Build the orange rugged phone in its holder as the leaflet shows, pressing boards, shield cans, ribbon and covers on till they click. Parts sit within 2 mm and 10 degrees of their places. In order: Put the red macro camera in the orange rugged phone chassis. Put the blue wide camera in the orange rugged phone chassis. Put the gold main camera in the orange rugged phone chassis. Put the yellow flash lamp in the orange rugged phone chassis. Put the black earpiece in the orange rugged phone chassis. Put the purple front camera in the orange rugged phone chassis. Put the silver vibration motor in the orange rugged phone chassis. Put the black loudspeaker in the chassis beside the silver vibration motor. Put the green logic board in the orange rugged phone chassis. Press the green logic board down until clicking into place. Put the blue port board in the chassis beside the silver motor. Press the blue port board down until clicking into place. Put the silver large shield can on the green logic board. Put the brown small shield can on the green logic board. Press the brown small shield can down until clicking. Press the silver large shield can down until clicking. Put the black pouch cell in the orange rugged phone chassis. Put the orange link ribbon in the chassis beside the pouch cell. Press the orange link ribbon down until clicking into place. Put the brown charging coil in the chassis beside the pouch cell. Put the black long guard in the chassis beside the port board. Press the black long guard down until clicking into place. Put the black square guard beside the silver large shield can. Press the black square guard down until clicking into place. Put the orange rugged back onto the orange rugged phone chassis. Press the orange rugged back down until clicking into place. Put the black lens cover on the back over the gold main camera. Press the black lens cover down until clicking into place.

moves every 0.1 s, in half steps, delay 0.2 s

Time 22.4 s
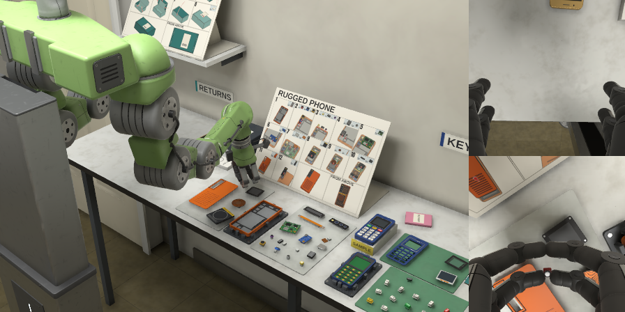C530 R506760652510599509528506404000t518493630i518506630m482511631r482490631e472691576 L423728704500600500576500435126t518574647i518426647m482426647r482574647e396676633

R528502394504586507500i500499499
R525504400506582505500
R522506409507574504500
R517510429506558503500
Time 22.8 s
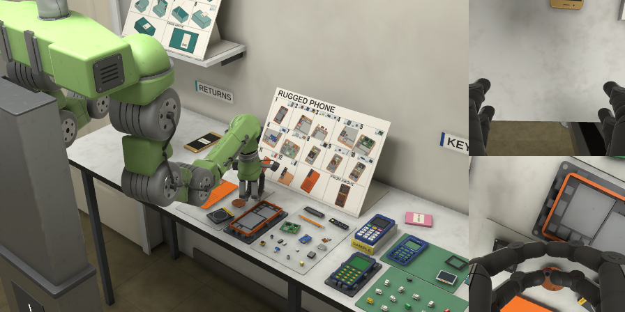C530 R511760631510599509468511406000t518493630i518506630m482511631r482490631e470699559 L423728704500600500576500435126t518574647i518426647m482426647r482574647e396676633

R512514451503540500500
R506512476500522500500
R503504491
hold
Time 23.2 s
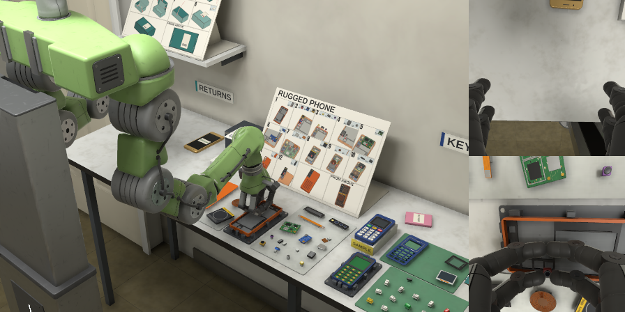C530 R514762618512599509436514425000t518493630i518507630m482511631r482490631e467704548 L423728704500600500576500435126t518574647i518426647m482426647r482574647e396676633

hold
hold
hold
hold
hold
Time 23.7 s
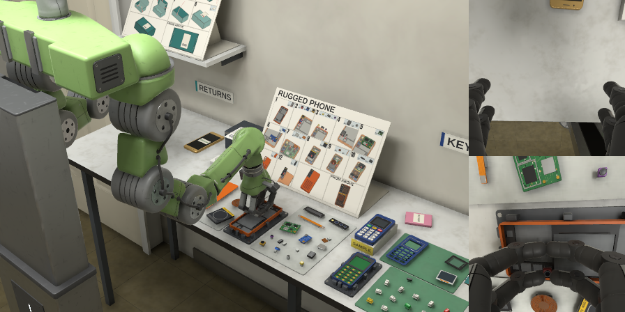C530 R515763618512599508435514425000t518493630i518507630m482511631r482490631e467704547 L423728704500600500576500435126t518574647i518426647m482426647r482574647e396676633

hold
hold
hold
R500500500
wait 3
R499502499
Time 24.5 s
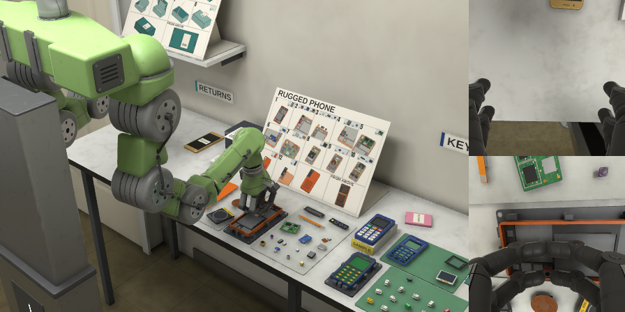C530 R515763619512599508435514425000t518493630i518507630m482511631r482490631e467704548 L423728704500600500576500435126t518574647i518426647m482426647r482574647e396676633

R497506500501498499500
R499508501
R499506501
R500504500
R500504497
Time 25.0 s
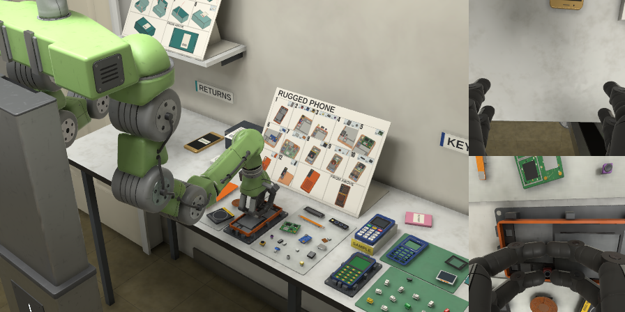C530 R514764619512599509436514425000t518493630i518507630m482511631r482490631e467704548 L423728704500600500576500435126t518574647i518426647m482426647r482574647e396676633

R500502494
R500500492
Rt500499500i500501500m500497498r500503498
Rt500497500i500504500m500500499r500500499
